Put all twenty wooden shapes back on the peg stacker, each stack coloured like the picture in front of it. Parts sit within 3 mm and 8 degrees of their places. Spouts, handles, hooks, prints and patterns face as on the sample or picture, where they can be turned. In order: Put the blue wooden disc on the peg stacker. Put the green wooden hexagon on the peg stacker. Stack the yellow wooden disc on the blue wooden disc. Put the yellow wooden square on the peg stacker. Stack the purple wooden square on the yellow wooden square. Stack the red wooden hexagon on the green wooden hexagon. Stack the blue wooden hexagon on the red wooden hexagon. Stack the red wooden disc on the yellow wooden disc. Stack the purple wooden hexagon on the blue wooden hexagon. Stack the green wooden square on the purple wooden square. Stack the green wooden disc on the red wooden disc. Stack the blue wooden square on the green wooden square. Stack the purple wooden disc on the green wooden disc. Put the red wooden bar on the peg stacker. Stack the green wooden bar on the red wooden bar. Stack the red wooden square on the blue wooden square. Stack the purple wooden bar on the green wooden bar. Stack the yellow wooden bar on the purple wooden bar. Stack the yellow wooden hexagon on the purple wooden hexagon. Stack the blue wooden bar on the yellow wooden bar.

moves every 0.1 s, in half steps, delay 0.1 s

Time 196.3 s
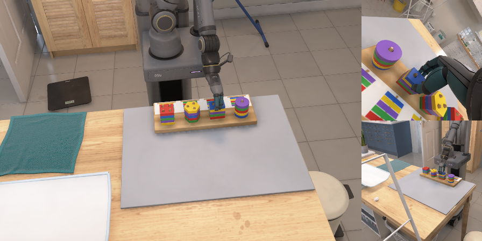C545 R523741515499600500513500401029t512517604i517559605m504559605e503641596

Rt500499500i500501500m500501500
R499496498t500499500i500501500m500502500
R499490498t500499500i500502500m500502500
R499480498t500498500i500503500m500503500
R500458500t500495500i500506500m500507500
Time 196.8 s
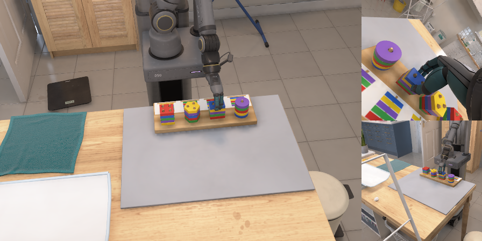C545 R523741515499600500513500401033t512515605i518560605m504561606e503640596

R497436500502500499500t500490500i500511500m500512500
R497422500t500486500i500515500m500516500
R497422500t501487500i500514500m500514500
R499436498
R500454500
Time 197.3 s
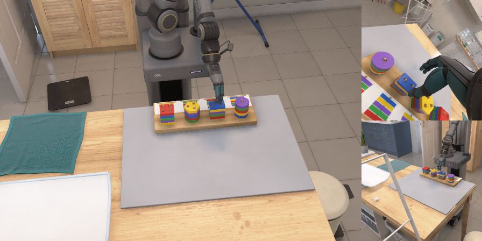C545 R523728515500600500514500401062t512502605i518576606m504577606e498638603

R499474498t500499500i500502500
hold
hold
hold
hold
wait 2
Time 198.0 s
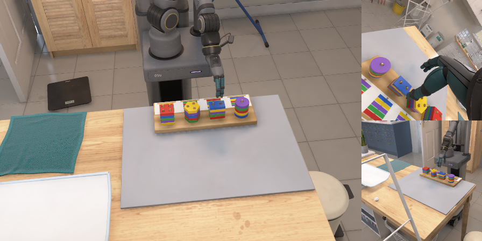C545 R523721515499600500514500401070t513498605i518581606m504581606e496638606

R498502497
hold
hold
hold
hold
hold
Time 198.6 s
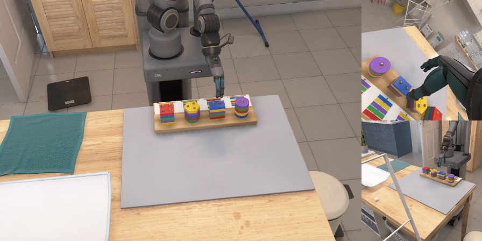C545 R523722515499600500514500401070t513498605i518581606m504581606e496638606

hold
hold
hold
hold
hold
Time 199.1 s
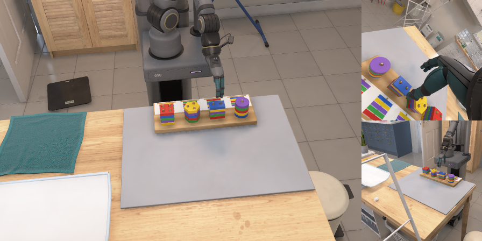C545 R523722515499600500514500401070t513498605i518581606m504581606e496638606

done
